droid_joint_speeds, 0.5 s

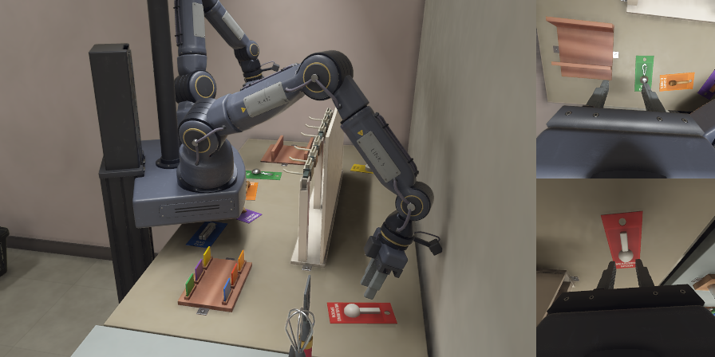R joints 28 52 -24 74 -6 60 -26, 369 -527 72, -33 8 -94, -21 -98 0, 35. L joints 31 2 -7 126 -3 32 -62, 318 373 223, 23 -11 -97, -41 -91 0, 59. Torso joints 567. Base. Camera -27 -1351 717, 19 90 -40, 98 -21 0

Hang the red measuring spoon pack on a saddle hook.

[0.04, 0.11, 0.02, -0.09, 0.01, -0.02, 0.00, 0.68, 0.00, 0.00, 0.00, 0.00, 0.00, 0.00, 0.00, 0.46, 0.000, 0.000, 0.000, 0.000]
